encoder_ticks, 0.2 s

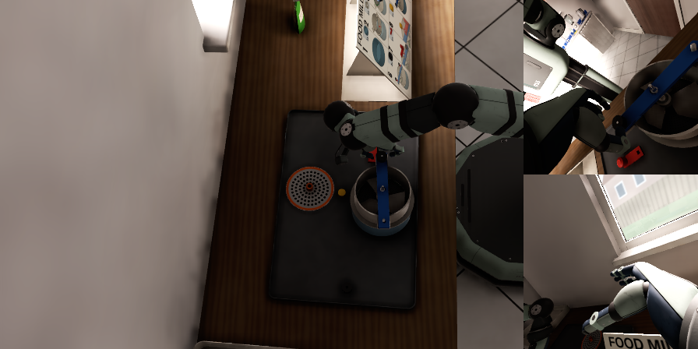R joints 149 21 -7 111 -58 12 25, 553 -109 1154, 14 97 -20, 99 -12 8, 81, tips 13 -10 103, 18 89 104, 3 90 105, -11 90 102. L joints 119 5 -2 65 -55 -92 -125, 482 207 942, 0 1 -100, 100 8 0, 23, tips 15 -14 91, 14 -65 91, 6 -36 57, -9 -35 50. Torso joints 697. Base. Camera 493 952 2463, 16 -40 -90, -99 -11 -13
3741,2283,1967,3315,1388,2186,2329,81,13,-10,103,18,89,104,3,90,105,-11,90,102,3406,2108,2026,2784,1418,1000,630,23,15,-14,91,14,-65,91,6,-36,57,-9,-35,50,697,0,0,2048

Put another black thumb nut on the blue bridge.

3741,2283,1967,3314,1388,2186,2330,81,13,-10,103,18,89,104,3,90,105,-11,90,102,3417,2205,2072,2777,1502,991,689,23,14,-15,91,13,-64,91,6,-37,60,-9,-34,54,697,0,0,2048
